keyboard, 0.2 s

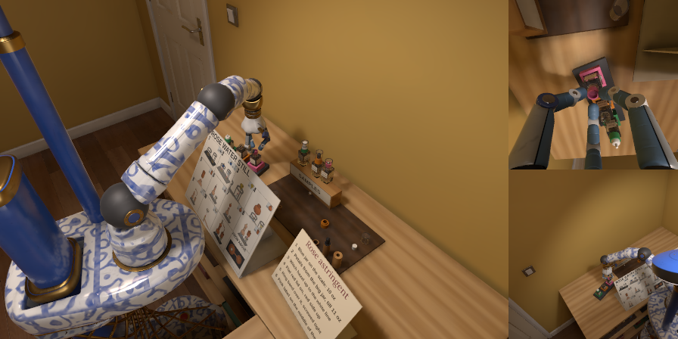R -31 856 1061, 1 100 0, -100 1 4, 20, tips 0 -19 147, 15 9 146, -15 9 146. Base. Camera 978, -3 68 74, 100 4 0

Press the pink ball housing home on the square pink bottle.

> z6
